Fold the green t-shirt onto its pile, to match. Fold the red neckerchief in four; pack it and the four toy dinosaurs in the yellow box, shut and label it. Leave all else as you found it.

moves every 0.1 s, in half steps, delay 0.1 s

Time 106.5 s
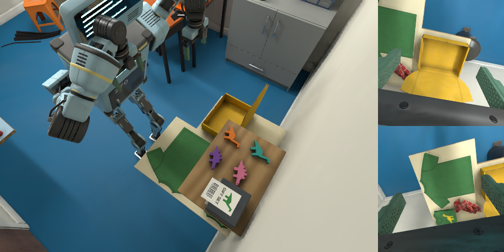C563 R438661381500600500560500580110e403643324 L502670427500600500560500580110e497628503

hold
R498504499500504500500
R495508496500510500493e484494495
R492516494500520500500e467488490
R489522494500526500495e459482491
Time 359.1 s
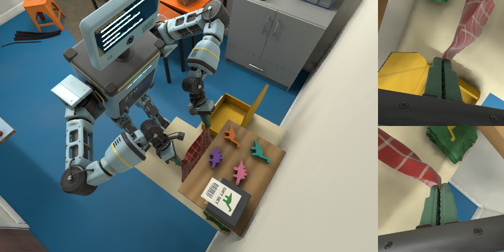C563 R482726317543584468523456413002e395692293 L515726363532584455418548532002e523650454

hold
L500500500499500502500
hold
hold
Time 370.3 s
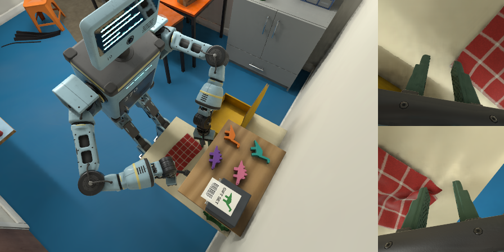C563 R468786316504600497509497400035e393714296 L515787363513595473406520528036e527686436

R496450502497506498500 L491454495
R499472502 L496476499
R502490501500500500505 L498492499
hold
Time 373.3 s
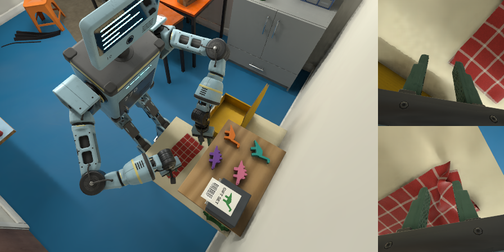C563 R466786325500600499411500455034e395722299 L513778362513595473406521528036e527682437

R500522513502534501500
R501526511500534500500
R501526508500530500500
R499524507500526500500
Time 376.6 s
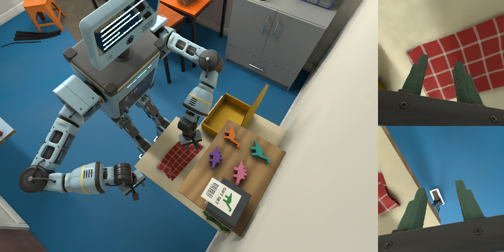C563 R424768299509599492429500429042e343699299 L494781357510599489405506470037e518687423

R427500489492474494500 L462504491507468508500
R448500492494482495500 L463504492505468509505
R472500496 L463504492504468508500e482504481
R491500498500498500503 L463504492505468506500
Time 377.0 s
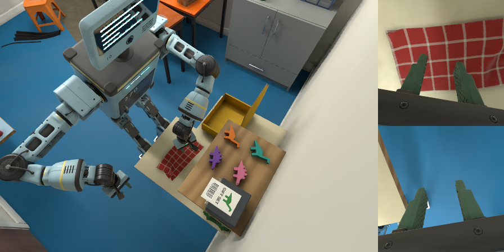C563 R412768298514598489440499420042e331691306 L486782356506600495415502448042e514689418

L462504491507468508500
R500502500500500500495 L462504491505470509500
L471504492504476505500
L478504496502482504500
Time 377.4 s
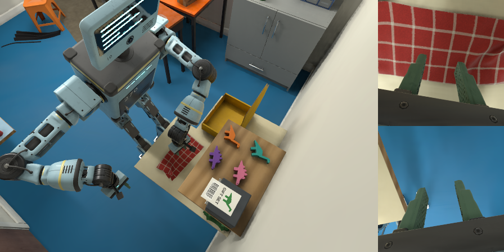C563 R411768298514598489440499420040e331691306 L478783354501600500428500430042e510692414

L490502497500490503503
hold
hold
L500500500500500500495
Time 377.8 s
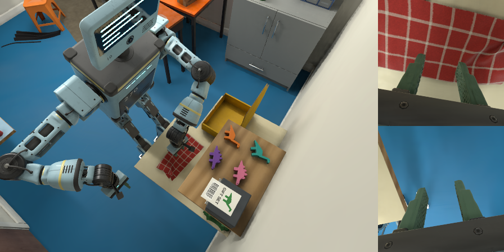C563 R411768298514598489440499420040e331691306 L477783353500600500432500427045e510693414

hold
hold
hold
L498510499
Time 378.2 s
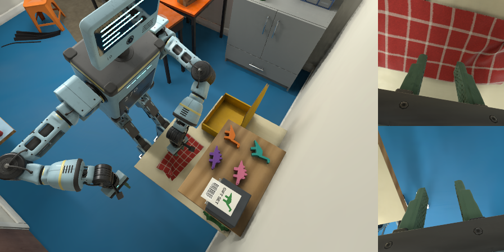C563 R411768298514598489440499420040e331691306 L477783353500600500432500427040e510693414

L498524496
L496536495
L496540495500500500504e486524489
L498536496
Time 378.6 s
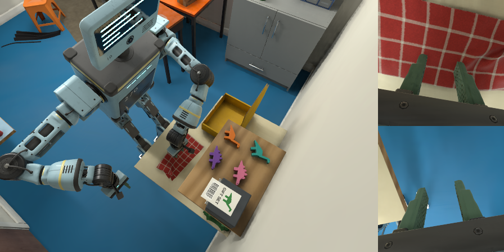C563 R411768298514598489440499420040e331691306 L476790352500600500432500427044e507697412

L500528497500500500497
L501522498
L500520500
L500514500
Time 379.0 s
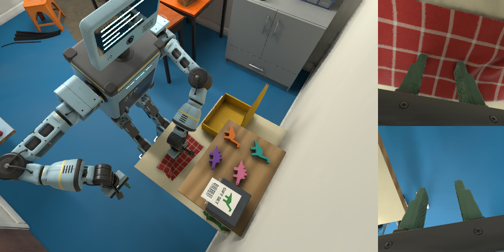C563 R411768298514598489440499420040e331691306 L476795352500600500432500427041e506701412

L500506500
hold
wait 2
L500502500
L500504500500500500495
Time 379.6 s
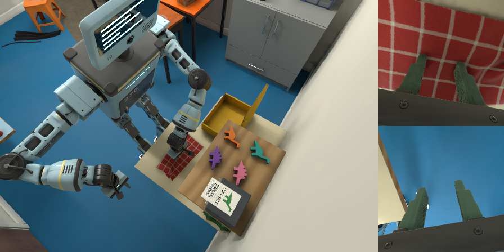C563 R411768298514598489440499420040e331691306 L476796352500600500432500427041e506702412

hold
hold
hold
L500502500500500500495
hold
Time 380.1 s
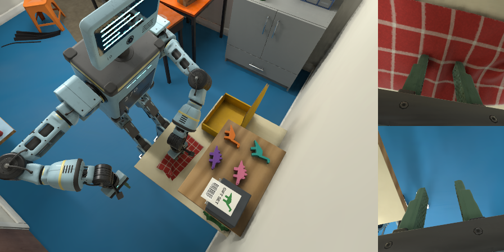C563 R411768298514598489440499420040e331691306 L476796352500600500432500427032e506702411

L500502500500500500496
hold
L500502500500500500494
hold
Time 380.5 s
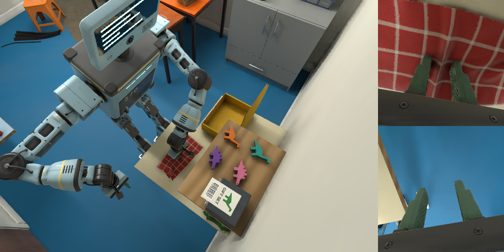C563 R411768298514598489440499420040e331691306 L476796352500600500432500427023e506702411

hold
hold
L500502500500500500496
hold
L500502500500500500494
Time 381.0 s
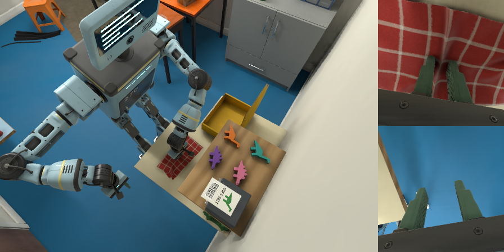C563 R411768298514598489440499420040e331691306 L476796352500600500432500427019e506702411

hold
hold
hold
L500502500502500501496
hold
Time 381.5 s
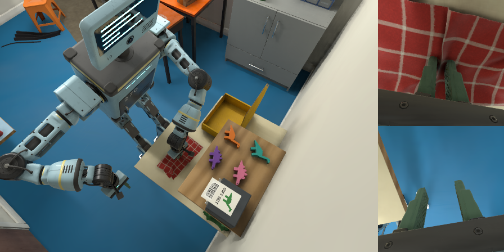C563 R411768298514598489440499420040e331691306 L476796352500600500432500427009e506702411

L499502502500500500500
hold
L502502501500500500497
hold
